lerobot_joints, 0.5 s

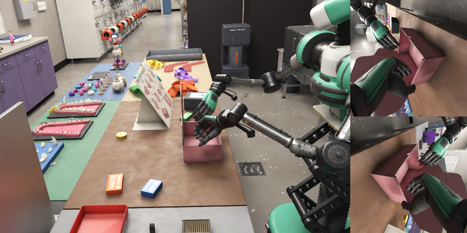R joints 41 36 -33 100 60 -55 -74, 602 -119 895, 70 -3 -72, 0 100 -4, 34, tips 15 22 124, 21 71 125, 4 71 125, -12 72 122, -27 73 109. L joints 40 31 -29 98 58 -60 -77, 605 113 899, 69 2 -72, 2 100 5, 34, tips 15 -22 124, 21 -71 126, 4 -71 125, -13 -72 121, -28 -74 109. Torso joints 243. Base. Camera 663 1177 1476, 4 -92 -40, -100 -2 -5
{"right_j1.pos": 40.5, "right_j2.pos": 36.0, "right_j3.pos": -33.4, "right_j4.pos": 99.8, "right_j5.pos": 59.8, "right_j6.pos": -55.0, "right_j7.pos": -73.8, "right_grip.pos": 35, "right_thumb_x.pos": 15.0, "right_thumb_y.pos": 22.2, "right_thumb_z.pos": 123.8, "right_index_x.pos": 21.3, "right_index_y.pos": 71.0, "right_index_z.pos": 124.8, "right_middle_x.pos": 3.6, "right_middle_y.pos": 71.0, "right_middle_z.pos": 125.2, "right_ring_x.pos": -12.4, "right_ring_y.pos": 72.0, "right_ring_z.pos": 121.7, "right_little_x.pos": -27.2, "right_little_y.pos": 73.3, "right_little_z.pos": 109.3, "left_j1.pos": 39.7, "left_j2.pos": 31.0, "left_j3.pos": -29.0, "left_j4.pos": 98.5, "left_j5.pos": 58.0, "left_j6.pos": -60.4, "left_j7.pos": -77.2, "left_grip.pos": 35, "left_thumb_x.pos": 15.2, "left_thumb_y.pos": -22.1, "left_thumb_z.pos": 123.9, "left_index_x.pos": 21.3, "left_index_y.pos": -70.7, "left_index_z.pos": 125.6, "left_middle_x.pos": 4.1, "left_middle_y.pos": -71.2, "left_middle_z.pos": 125.5, "left_ring_x.pos": -12.8, "left_ring_y.pos": -72.0, "left_ring_z.pos": 121.4, "left_little_x.pos": -27.7, "left_little_y.pos": -73.7, "left_little_z.pos": 109.3, "t1.pos": 242.7, "forward.pos": 0.0, "left.pos": 0.0, "turn_left.pos": 0.0}

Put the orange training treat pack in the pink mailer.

{"right_j1.pos": 40.9, "right_j2.pos": 36.1, "right_j3.pos": -33.2, "right_j4.pos": 100.1, "right_j5.pos": 60.1, "right_j6.pos": -55.6, "right_j7.pos": -73.5, "right_grip.pos": 35, "right_thumb_x.pos": 14.9, "right_thumb_y.pos": 22.3, "right_thumb_z.pos": 123.9, "right_index_x.pos": 21.2, "right_index_y.pos": 71.1, "right_index_z.pos": 124.8, "right_middle_x.pos": 3.7, "right_middle_y.pos": 71.1, "right_middle_z.pos": 125.1, "right_ring_x.pos": -12.3, "right_ring_y.pos": 71.4, "right_ring_z.pos": 121.6, "right_little_x.pos": -27.7, "right_little_y.pos": 72.7, "right_little_z.pos": 109.2, "left_j1.pos": 39.7, "left_j2.pos": 30.9, "left_j3.pos": -29.1, "left_j4.pos": 98.2, "left_j5.pos": 58.0, "left_j6.pos": -60.3, "left_j7.pos": -77.3, "left_grip.pos": 36, "left_thumb_x.pos": 15.4, "left_thumb_y.pos": -21.7, "left_thumb_z.pos": 124.8, "left_index_x.pos": 21.4, "left_index_y.pos": -70.9, "left_index_z.pos": 125.6, "left_middle_x.pos": 4.1, "left_middle_y.pos": -71.2, "left_middle_z.pos": 125.5, "left_ring_x.pos": -12.8, "left_ring_y.pos": -71.4, "left_ring_z.pos": 121.4, "left_little_x.pos": -27.7, "left_little_y.pos": -73.1, "left_little_z.pos": 109.6, "t1.pos": 242.6, "forward.pos": 0.0, "left.pos": 0.1, "turn_left.pos": 0.0}
